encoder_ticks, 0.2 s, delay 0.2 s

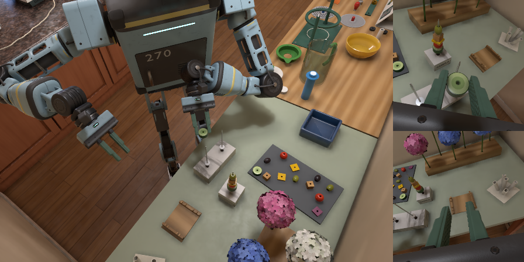R joints 52 77 -36 138 -120 47 28, 449 -242 291, 67 46 -58, 57 -82 0, 24. L joints 56 17 -77 136 -11 -109 -112, 381 23 197, 81 -10 -57, -13 -99 0, 32. Torso joints 476. Base. Camera 941 -108 972, -59 11 -80, 28 96 -7
2637,2919,1643,3616,679,2586,2368,24,2682,2242,1177,3593,1920,803,768,32,476,0,0,2048

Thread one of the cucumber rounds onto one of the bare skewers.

2636,2920,1643,3616,679,2586,2368,24,2710,2241,1221,3541,1969,850,755,31,476,0,0,2048
